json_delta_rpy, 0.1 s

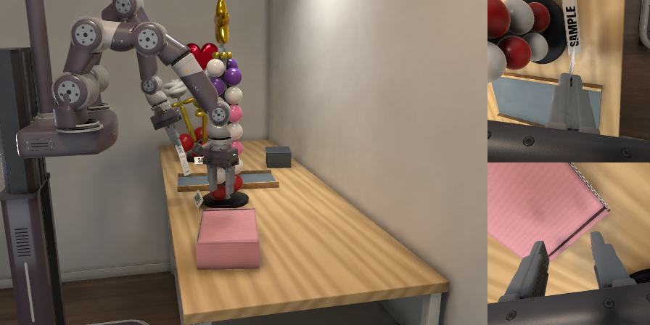R 455 -270 147, 0 -1 -100, -72 69 -1, 50. L 351 88 212, 35 -12 -93, -89 28 -37, 0. Base. Camera 259 -1590 572, 19 95 -25, 98 -20 -1

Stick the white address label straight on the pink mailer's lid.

{"right": {"position": {"x": -0.2, "y": -0.6, "z": -0.1}}, "left": {"position": {"x": -0.2, "y": -0.6, "z": 0.1}}, "base": {"forward": -4.7, "left": -29.5, "turn_left": -0.1}}
